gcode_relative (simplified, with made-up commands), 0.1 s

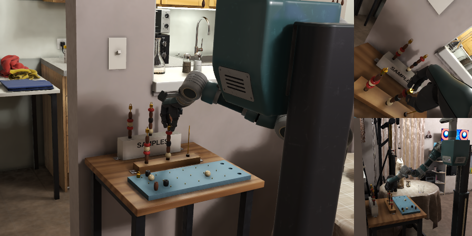R 602 -70 154, 20 -10 -97, 98 3 20, 15, tips 15 32 124, 24 62 125, 6 62 125, -10 40 66, -21 39 60. Base. Camera -636 640 574, 83 -49 -26, -50 -86 5

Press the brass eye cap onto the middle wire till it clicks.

G91 G1 X0.0 Y0.0 Z7.1 A0.0 B0.0 C0.0 S15.0
